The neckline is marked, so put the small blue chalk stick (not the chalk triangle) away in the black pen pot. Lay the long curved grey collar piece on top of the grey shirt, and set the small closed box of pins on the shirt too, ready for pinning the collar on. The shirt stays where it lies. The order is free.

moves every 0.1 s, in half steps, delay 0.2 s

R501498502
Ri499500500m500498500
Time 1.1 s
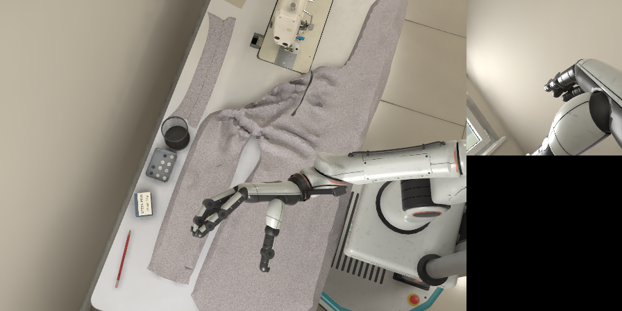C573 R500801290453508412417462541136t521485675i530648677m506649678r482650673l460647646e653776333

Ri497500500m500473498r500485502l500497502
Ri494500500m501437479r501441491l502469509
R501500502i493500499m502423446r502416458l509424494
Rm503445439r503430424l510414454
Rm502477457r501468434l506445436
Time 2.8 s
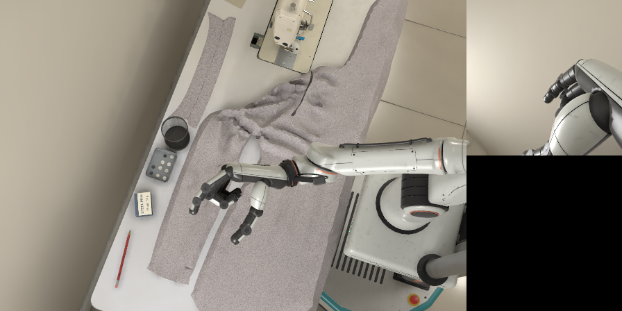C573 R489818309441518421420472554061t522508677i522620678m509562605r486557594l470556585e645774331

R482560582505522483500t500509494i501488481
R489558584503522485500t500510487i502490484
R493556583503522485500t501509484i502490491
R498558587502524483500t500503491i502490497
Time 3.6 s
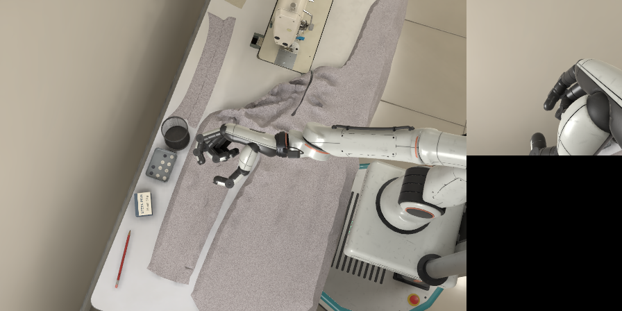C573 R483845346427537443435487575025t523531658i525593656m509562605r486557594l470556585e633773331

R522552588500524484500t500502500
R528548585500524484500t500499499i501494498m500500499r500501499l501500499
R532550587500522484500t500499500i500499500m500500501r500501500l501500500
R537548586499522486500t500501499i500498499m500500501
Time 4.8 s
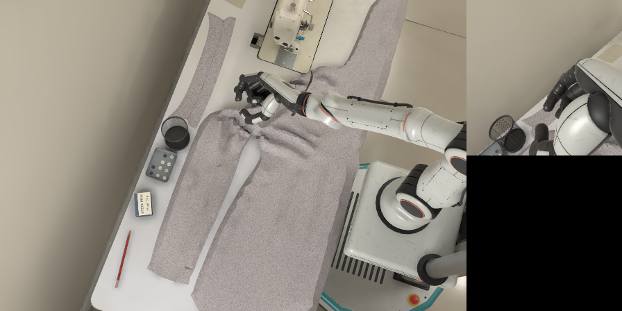C573 R506879402424560477474504597012t524543655i525590656m509562605r486557594l469556584e624772335

R567538569497524487500
R573538567497522487500
R574534566497522487500
R577534566498522488500
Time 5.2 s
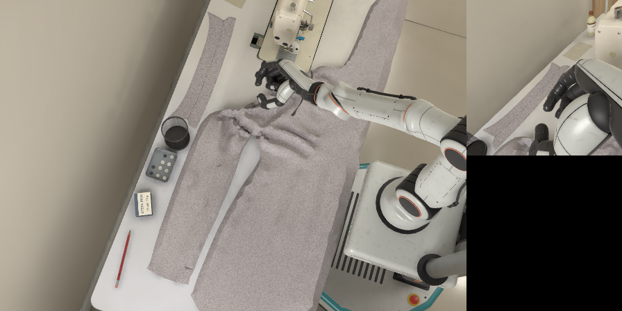C573 R521888417427567487491509599012t524543655i525590656m509562605r486557594l469556584e622773338

R576534562498520488500
R580534561498520488500
R582530562498522488500
R582530562498520488500
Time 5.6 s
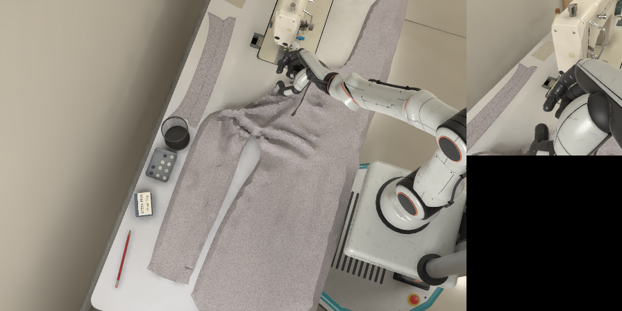C573 R537897431431572496506511599012t524543655i525590656m509562605r486557594l469556584e621773342

R580530564500518490500
R577530566501518492500
R572530570502516490500
R566530578507512489500
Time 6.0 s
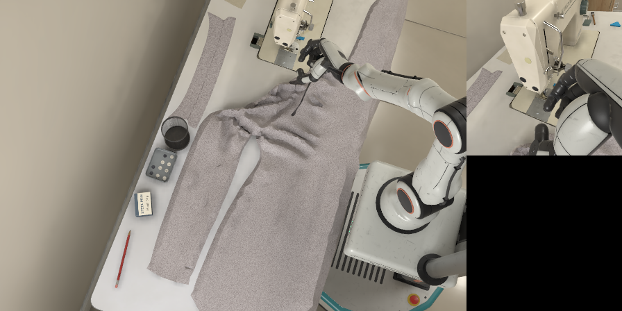C573 R554904445436577503520513597012t524543655i525590656m509562605r486557594l469556584e619774349

R557530583511508491500
R543528581512504493500
R528526575512502493500
R518520563513502494500
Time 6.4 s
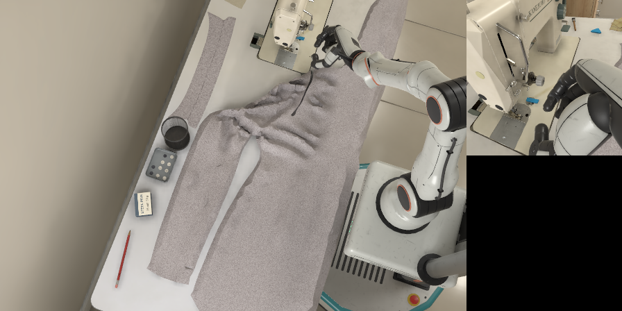C573 R568912462441580510526507596012t524543655i525590656m509562605r486557594l469556584e618777361

R511514548512500496500
R507508531509500495500
R503502513
R500496503503502500500
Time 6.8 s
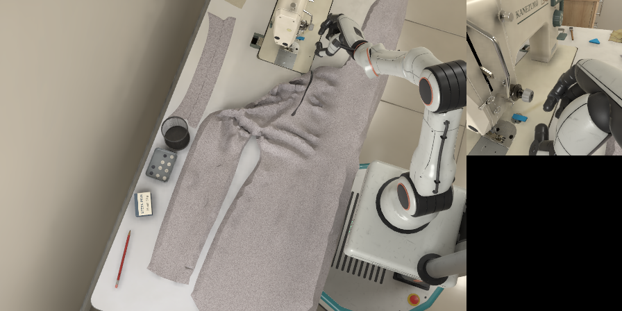C573 R571917475443581515526499597012t524543655i525590656m509562605r486557594l469556584e617783373

R499496498
R499498498
R488504504
R473512511
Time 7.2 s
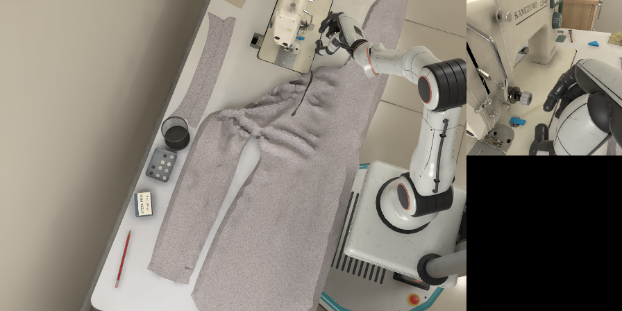C573 R572917476444581517526498596012t524543655i525590656m509562605r486557594l469556584e617783375

R460520517
R454524519
R459528516499502498500
R468530511499504498500
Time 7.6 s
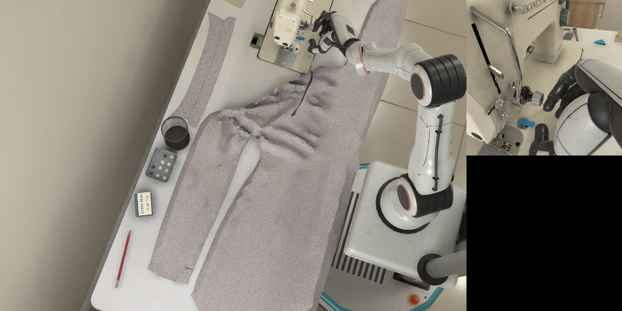C573 R565920479444581517526498596012t524543655i525590656m509562605r486557594l469556584e614786378

R478526505
R486520501499502498500
R493510501
R497502500
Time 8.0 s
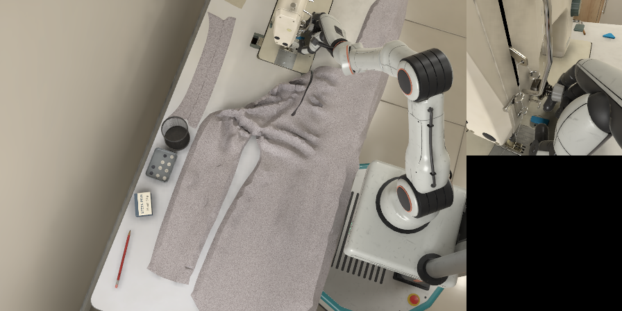C573 R559927481445582517528499596012t524543655i525590656m509562605r486557594l469556584e608791384

hold
hold
hold
hold
hold
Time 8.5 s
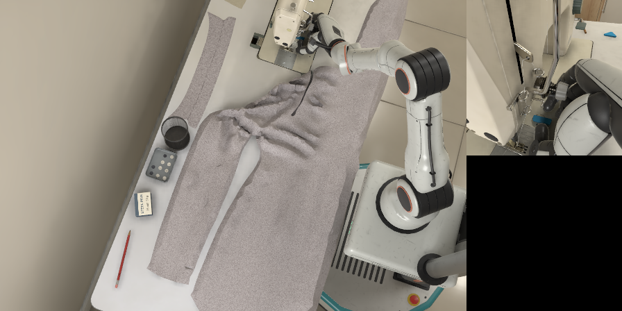C573 R558928481445582517528499596012t524543655i525590656m509562605r486557594l469556584e607792385

hold
R500496497
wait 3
R502500499
R502502499
R502504499
R500504497
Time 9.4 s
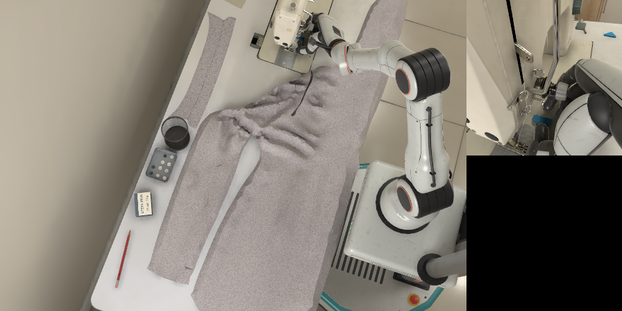C573 R558928481445582517528499596012t524543655i525590656m509562605r486557594l469556584e607791385

R500502497
hold
R500502500
hold
Rt499499501
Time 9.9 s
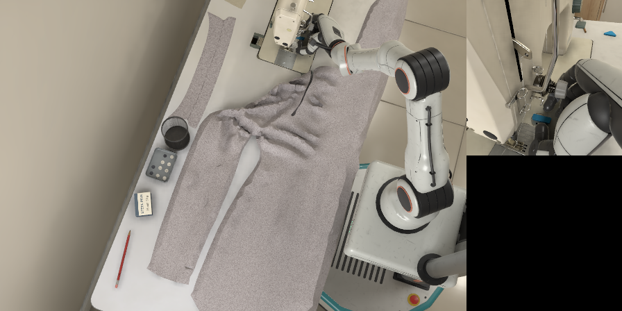C573 R558928481445582517528499596011t525543654i525590656m509562605r486557594l469556584e607792385

R500502497t499503501i500497501
Rt499505500i500496500
R500500497i500495500
Ri500495500
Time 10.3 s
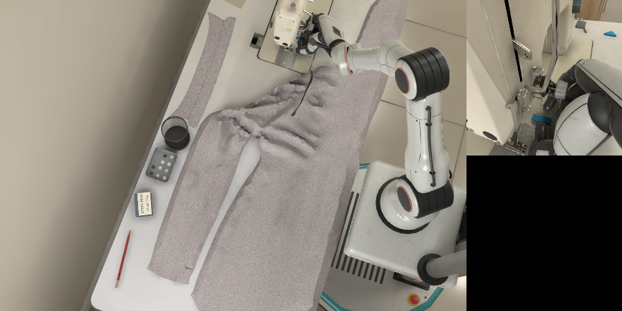C573 R558928481445582517528499596009t525545655i525589657m509562605r486557594l469556584e607792385

Rt500502500i501495500
Ri501495500
Rt500502501i501495500
Rt499503501i500495500
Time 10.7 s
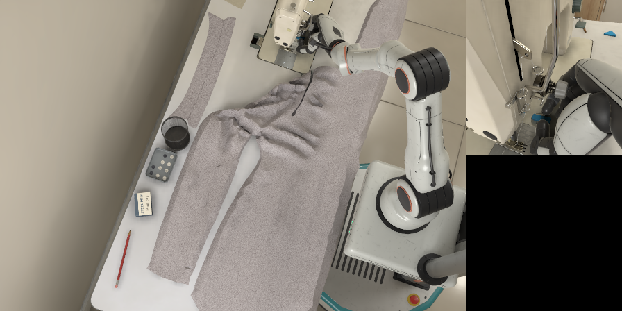C573 R558928481445582517528500596002t525549654i526583657m509562605r486557594l469556584e607792385

Rt499503501i500495500
Rt499504500i500495500
Rt499499499i500499499
Rt500502499i501497498m500500499r500500498l501500499
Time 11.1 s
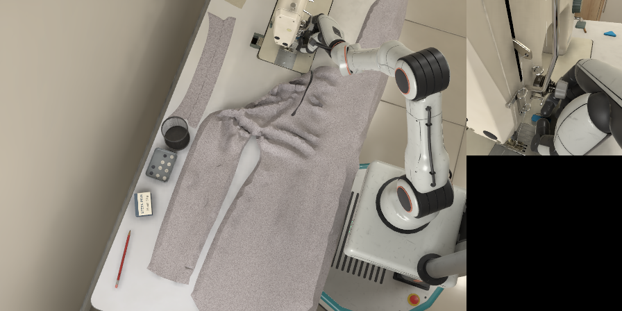C573 R558928481445582517528499596000t525552655i526578657m509562605r486557594l469556584e607792385

Rt500504498i501496497m500500495r500500496l501501496
Rr500500496
Ri501495497m500500495r500500496l501501496
Rm500500496r500500496l501501497
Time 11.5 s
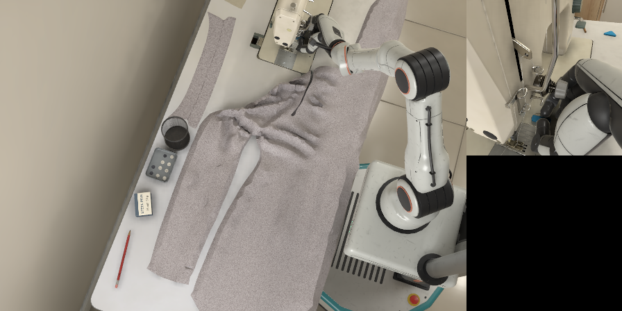C573 R558928481445582517528499596000t525552654i526578657m509562602r486557591l470556582e607792385

Rm500500496r500500496l501501497
Rm500500496r500501496l500501497
Ri500495498m500500496r500501496l500501497
R502496499m500500496r500501496l500501497
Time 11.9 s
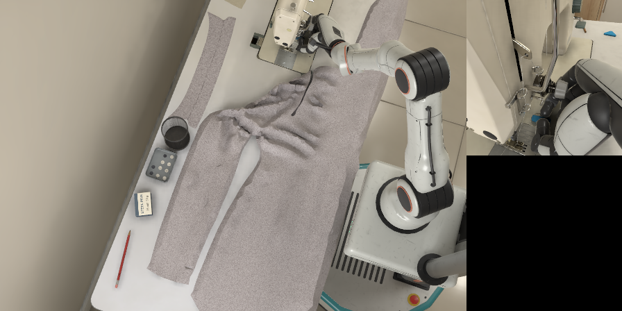C573 R558928481445582517528500596000t525552654i527578657m509562597r486557586l470558578e607792385

R506486495501502502500m500500496r499501496l500501497
R515474490i501496498m500501497l500501497
R532466482503506500500t500503499i500497499m500501499r499502499l500500499
R546462471503512500500i500498499m500500502r500501502l501499502
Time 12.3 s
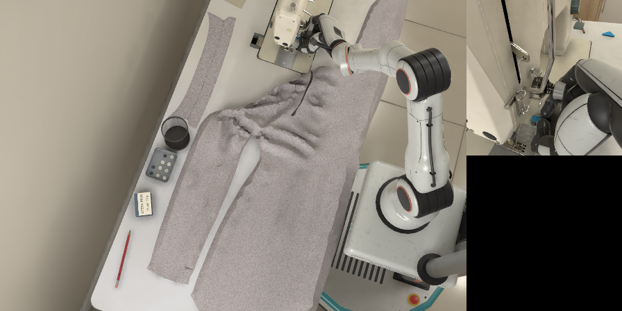C573 R559927481445582517529499596000t525551655i526578657m509562591r486559581l469559574e608791384

R548458451503514497500m500500504r500500504l501498504
R539452434503512497500i501497498
R508452418503506497500t501503498r500500501
R475454412504498499500t501504498i501496498m500500499r500501499l500500499
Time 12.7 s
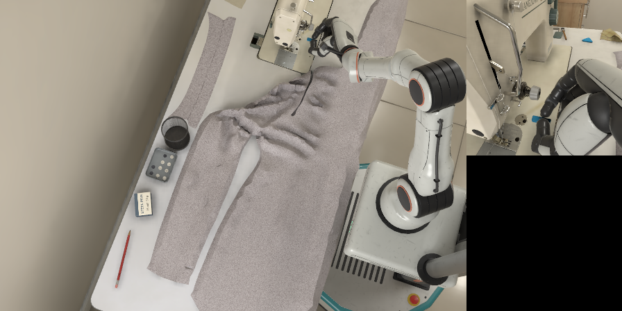C573 R568918473447582524537497593000t524552655i526578657m509562593r486559584l470558576e612784375

R446460418504492499500r500501498l500501498
R429468426503490497500t501505498i501495498m500501497r500501497l500501497
R416474435503486497500m500501497r500501497
R408478441503484500500m500501497r499501497l500501498
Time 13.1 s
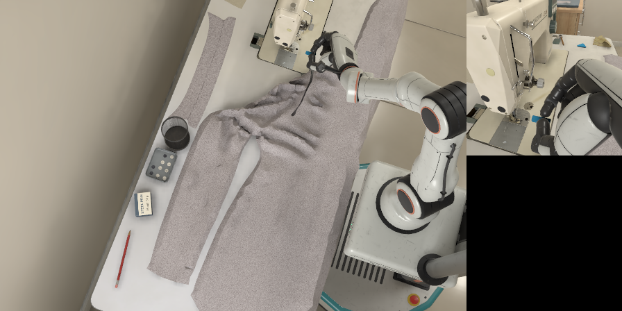C573 R562909456448581526536493593000t525552655i526578657m509563593r486560583l469558575e614777357

R406480445501484502500
R407478446501486502500
R406478445501486502500
R406478445501486502500
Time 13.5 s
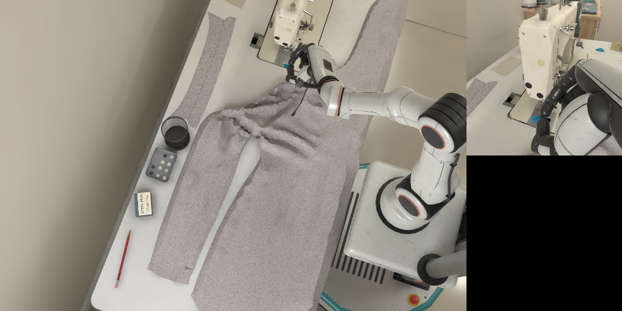C573 R543904443447581524527490596000t525552655i527578657m509564590r485560580l468559573e613775350

R406478445501486502500
R407478446501486502500
R407478446500488503500
R406478445500490503500
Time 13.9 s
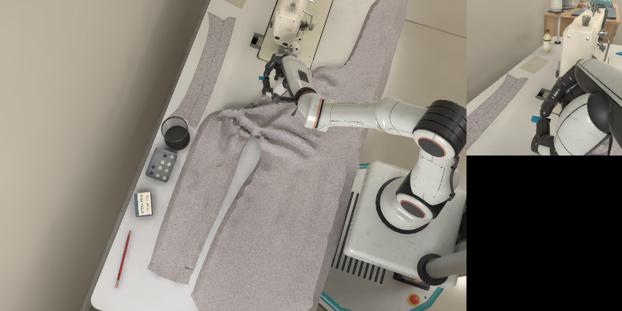C573 R523900431445581520519488598000t525552655i527578657m509564590r485560580l468559573e610775346

R409478445498492504500
R410478447498492504500
R409480445497492503500
R410482447495492504500
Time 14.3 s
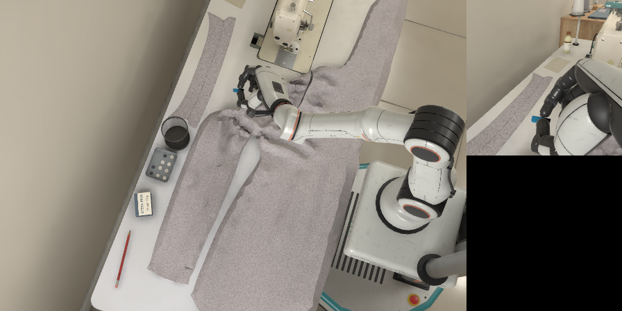C573 R503896419442580517513489598000t525552655i527578657m509564590r485560580l468559573e604776344

R410486447494494502500
R407490446494496502500
R410496447493496501500
R414502449491496502500
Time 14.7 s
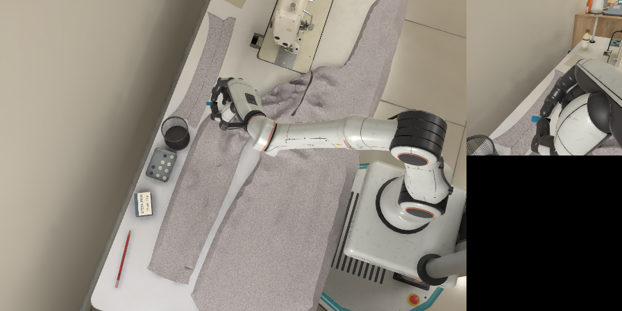C573 R483893407441580512510492599000t525552655i527578657m509564590r485560580l468559573e597778343

R422506455491498502500
R434508461493498501500
R450508471494498499500
R465504479496498501500
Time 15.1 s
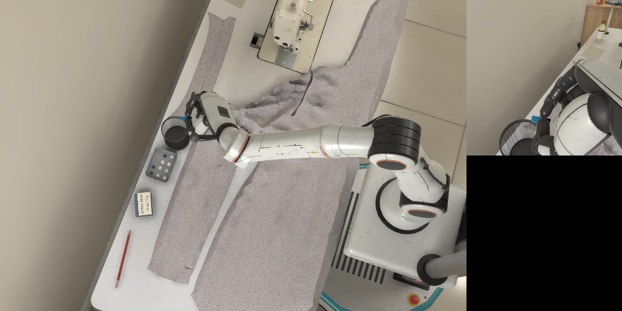C573 R465894396441580507508497600000t525552655i527578657m509564590r485560580l468559573e586783342

R483502488
hold
Rt502505498i500496497
R503496503t501503499i500497498m500500501r500500501l501499501
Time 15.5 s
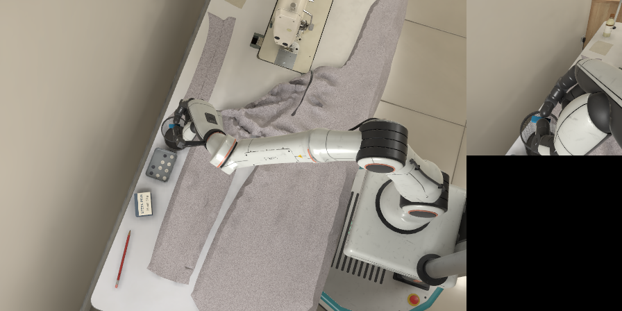C573 R458895392441581505508499600000t525552655i527578657m509564590r485560580l468559573e580786341

R501502502i500498498m500499504r500499503l502499503
R497520503499500498500m500499505r500499504
R494540505l501499503
R491542505499500498500m500500503r500499502
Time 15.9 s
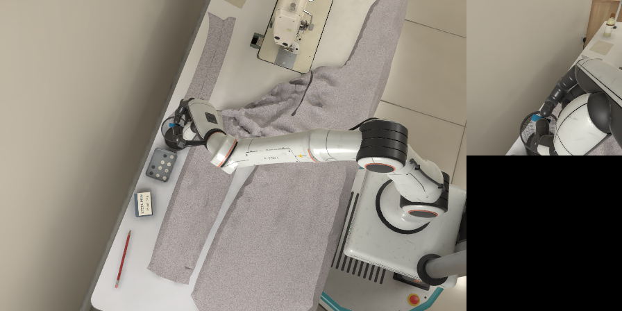C573 R458896392441580505507500600000t526551655i526578657m509563592r485560582l469558575e580786341

R494532502499500498500
R498514501i500497499
R503504500
Rl501500501
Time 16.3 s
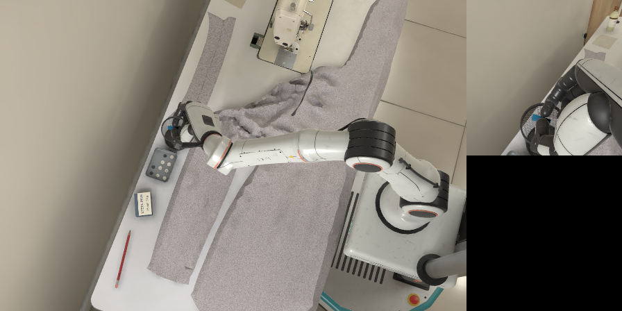C573 R456904393443582504507501600000t526552655i526578657m509563596r486559585l469557577e575790342

Rr500500501
hold
hold
R501498502
R503498503
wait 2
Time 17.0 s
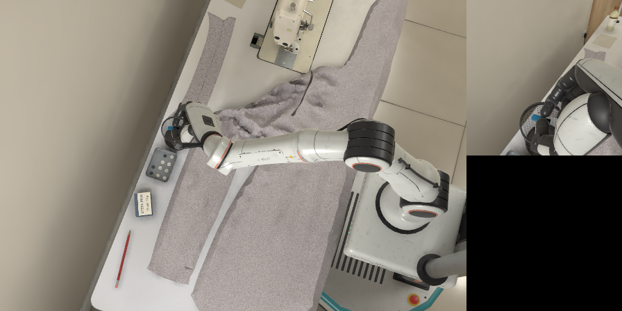C573 R456905393442582504507501600000t526552655i526578657m509563596r486559586l470557578e574790342

hold
Rt500501499i500499499
Rt500499500i500501500
hold
Rt500498500i500502500
Rt500494500i499508500m500500503r500500503l500500502
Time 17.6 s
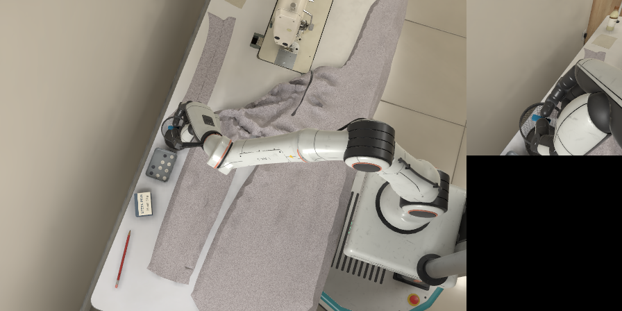C573 R456905393442582504507501600000t526552655i526578657m509563596r486559586l470557578e574790342

Rt499496500
Ri499505500m500500503l500500504
Rm499500503r500500503
Rm499500503r500500503
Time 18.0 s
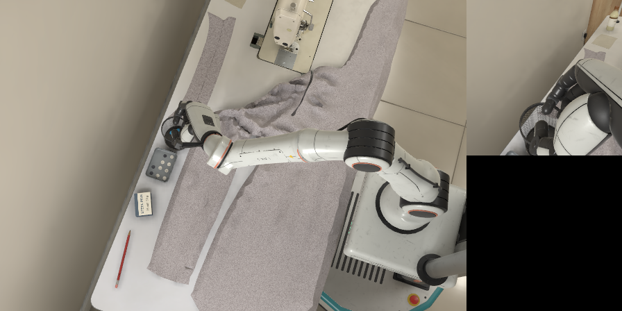C573 R456905393442582504507501600005t525547655i525585657m509563598r486559588l469557579e574790342

Rm500500503r500500503l500499502
R502496499m500500503r500499502
Rm500500503r500499502l501499501
R503484500m500500503l501499501
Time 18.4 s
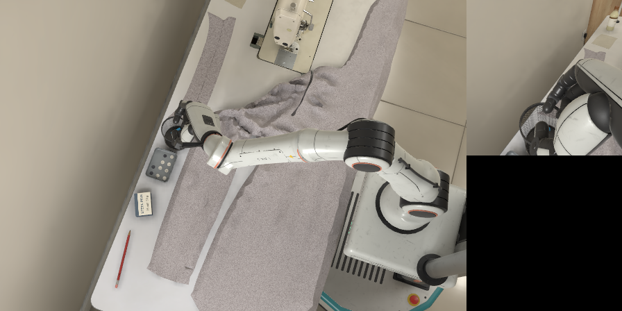C573 R456905393442582504507501600006t525547655i525587657m509562601r486559591l469557582e574790342

R503468500501500504500r500499501
R503454500501500507500
R504448499501500507500
R503460500501500504500
